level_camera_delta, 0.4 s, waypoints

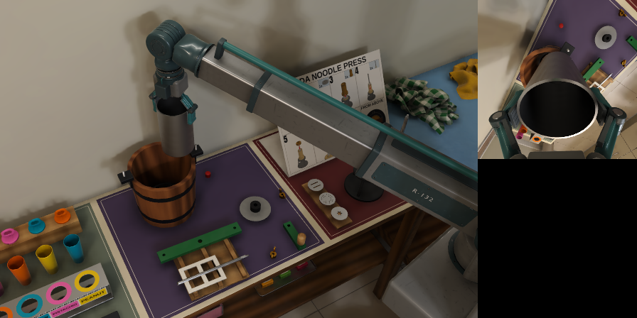R -155 889 982, 0 100 0, 89 0 -46, 89. Base. Camera 1234, 1 73 68, 100 -1 0

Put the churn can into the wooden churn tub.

R453507472500509501490 B500500500
